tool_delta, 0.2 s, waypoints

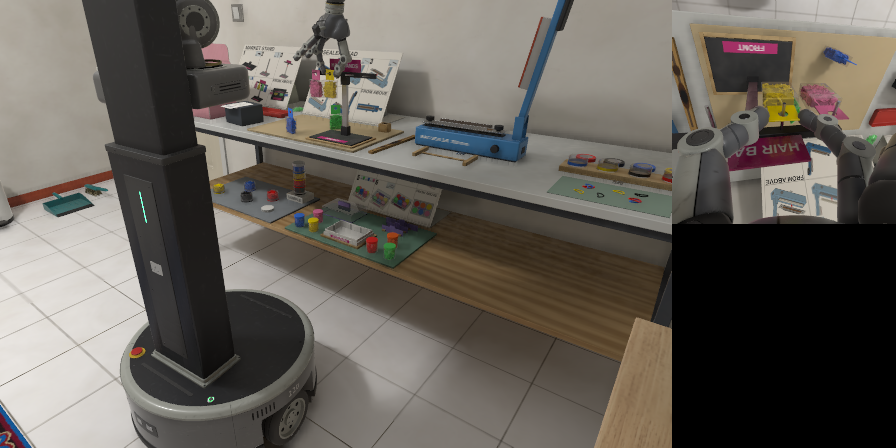R -22 187 1594, -10 98 16, -78 -18 61, 32, tips 0 -29 176, 30 127 155, 0 26 179, -30 126 155. Base. Camera 1211, -1 43 90, 100 2 0

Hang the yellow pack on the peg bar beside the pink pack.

R494499504500500500485t500506498m500492498 B500500500
